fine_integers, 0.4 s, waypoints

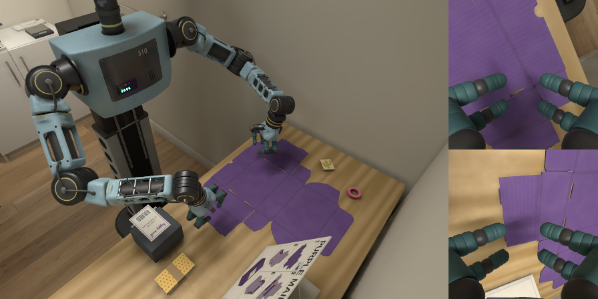R 479 -42 73, 0 38 -93, 0 93 38, 34, tips 19 -25 110, 19 25 109, -19 25 109, -19 -25 109. L 418 295 65, -18 -21 -96, -88 48 6, 33, tips 19 25 110, 19 -25 109, -19 -25 109, -19 25 109. Base. Camera 864 -390 865, -49 52 -70, 73 68 0
47875,-4185,7272,45,30833,6022,3401,1857,-2510,10951,1857,2511,10935,-1857,2511,10935,-1857,-2512,10936,41849,29481,6487,14752,-24681,1327,3343,1857,2486,10986,1857,-2477,10932,-1857,-2476,10933,-1857,2479,10931,0,0,0

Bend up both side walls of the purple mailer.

47869,-4188,7271,42,30839,6030,3414,1857,-2545,10950,1857,2584,11004,-1857,2584,11004,-1857,-2582,11005,45655,37054,6328,5972,-28903,3292,3320,1857,2482,10991,1857,-2412,10943,-1857,-2412,10943,-1857,2412,10942,4,0,0
